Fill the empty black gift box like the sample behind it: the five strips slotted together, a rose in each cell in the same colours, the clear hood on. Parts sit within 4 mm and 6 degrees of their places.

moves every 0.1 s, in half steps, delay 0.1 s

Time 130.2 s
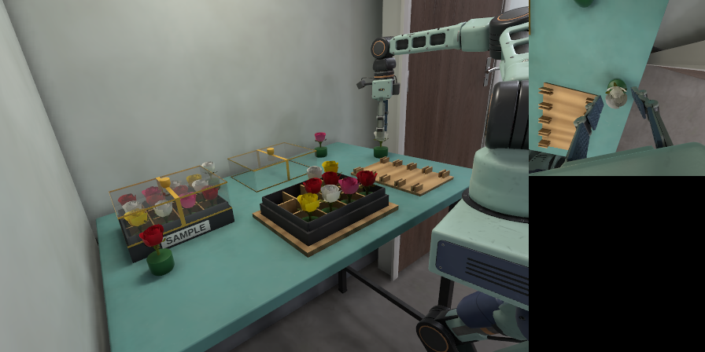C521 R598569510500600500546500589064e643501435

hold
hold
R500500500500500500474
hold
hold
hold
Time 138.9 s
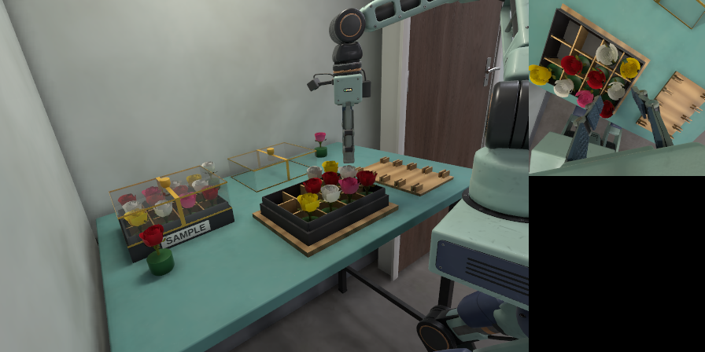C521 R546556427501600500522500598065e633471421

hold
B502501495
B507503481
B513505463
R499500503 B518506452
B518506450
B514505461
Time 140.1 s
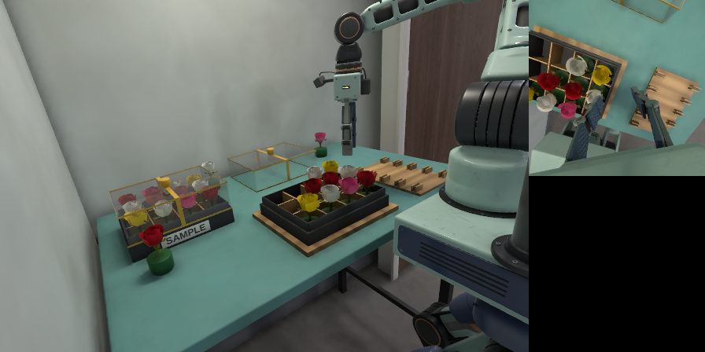C521 R551556441501600500538500593065e635471420

hold
R483500489
R461498476500498500500
R435496462
R418496451500496500500e425480523
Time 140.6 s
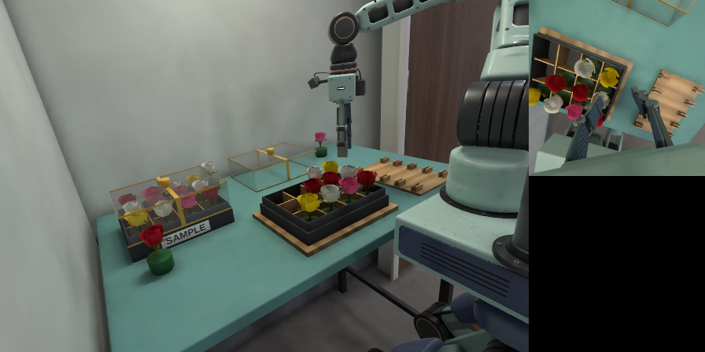C521 R543555436501600500537500593065e628468422

R410496446e417482524
R407496444498496501500
R410496446498496501500
R410496446498496501500
R410496446499496503500e409494508
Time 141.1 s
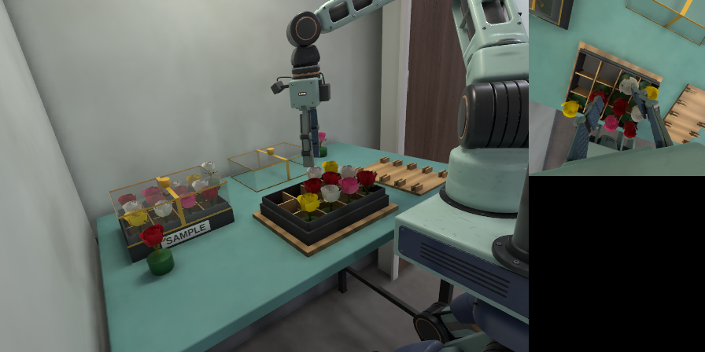C521 R518554422502600500533500594065e602462427

R410496446501496502500e409500508
R412496445501496502500e407502502
R407496444499496503500e405506496
R410496446498496501500e408510493
R410496446e407516489
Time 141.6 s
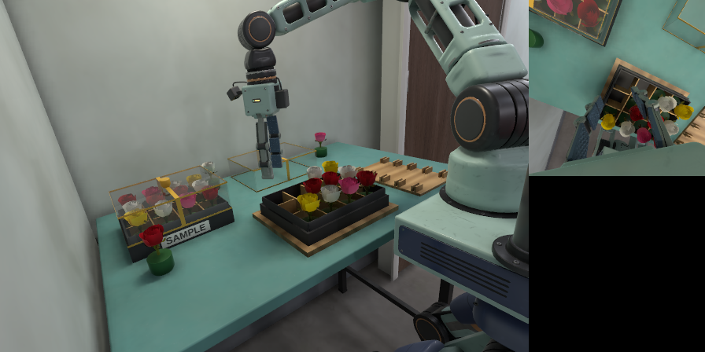C521 R493553407501600500530500595065e576464427

R407496444501496502500e405520486
R411498447501496502500e410522482
R410496446501496502500e411526477
R410496446499496503500e411530471
R407496444499496503500e410534465
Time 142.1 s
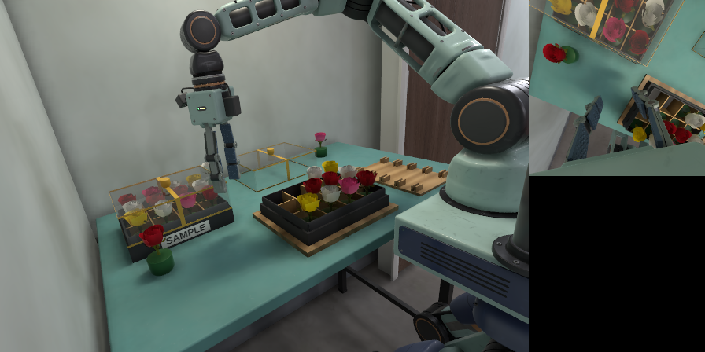C521 R468552393501600500527500596065e549471421

R408498446501496502500e412536457
R407498444501496502500e413538449
R410498446501496502500e417542443
R413504449501496502500
R422514454501496502500
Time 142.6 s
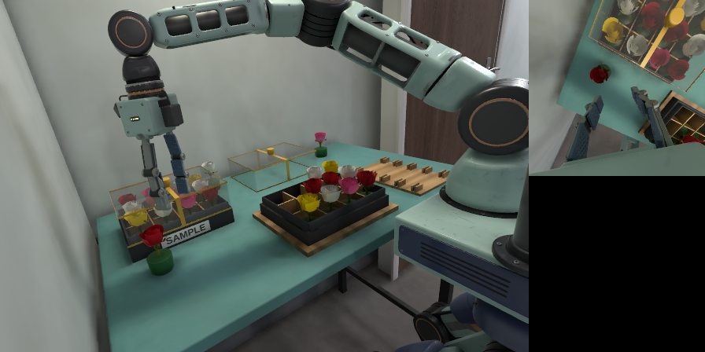C521 R443551378502600500523500597065e525482407

R447526470
R471532485
R490520497
R498506501
hold
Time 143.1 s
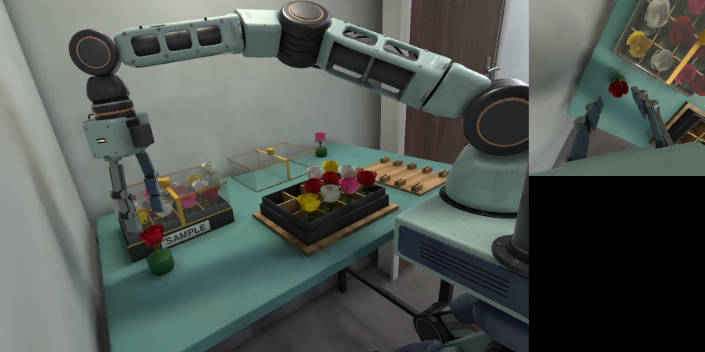C521 R435557374501600500522500598065e518488401

hold
R498518507
R498538511
R499554509
R501556502e495524517
